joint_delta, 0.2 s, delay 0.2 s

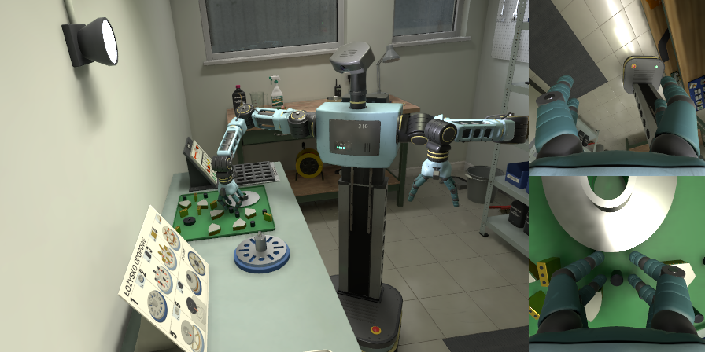R joints 68 104 -91 112 -92 78 98, 269 -495 31, -20 0 -98, 0 100 0, 32, tips 19 -24 131, 19 24 131, -19 24 131, -19 -24 131. L joints 140 86 -125 135 -77 98 -41, 330 300 208, 0 0 -100, 0 -100 0, 112, tips 19 66 131, 19 -66 131, -19 -66 131, -19 66 131. Torso joints 727. Base. Camera 1500 289 783, -82 -41 -40, -41 91 -8

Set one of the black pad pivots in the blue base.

R500501500501500499500488t500506500i500494500m500487497r500513497 B500500500
